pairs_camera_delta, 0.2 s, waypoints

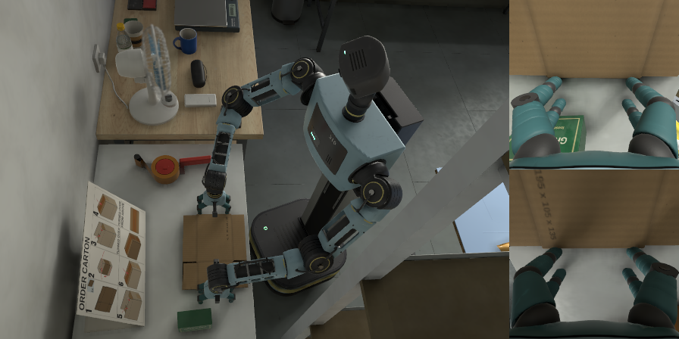R -160 150 1618, -11 51 85, -99 0 -13, 88, tips 19 -52 131, 19 52 130, -19 52 131, -19 -52 131. L -135 440 1447, -11 51 85, 99 0 13, 88, tips 18 51 131, 19 -52 131, -19 -52 131, -19 52 131. Base. Camera 1489, 10 -51 -85

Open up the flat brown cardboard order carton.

R: position x=-1 y=-14 z=-24 rotation rx=-1.7 ry=-5.4 rz=+1.8 grip=-1 thumb thumb_x=+0 thumb_y=+0 thumb_z=+0 index index_x=+0 index_y=+0 index_z=+1 middle middle_x=+0 middle_y=+0 middle_z=+0 ring ring_x=+0 ring_y=+0 ring_z=+0 | L: position x=+3 y=-17 z=-22 rotation rx=+1.5 ry=-5.1 rz=+2.4 grip=-1 thumb thumb_x=+1 thumb_y=+0 thumb_z=+1 index index_x=+0 index_y=+0 index_z=+1 middle middle_x=+0 middle_y=+0 middle_z=+1 ring ring_x=+0 ring_y=+1 ring_z=+1 | base forward=+0 left=+0 turn_left=+0.0
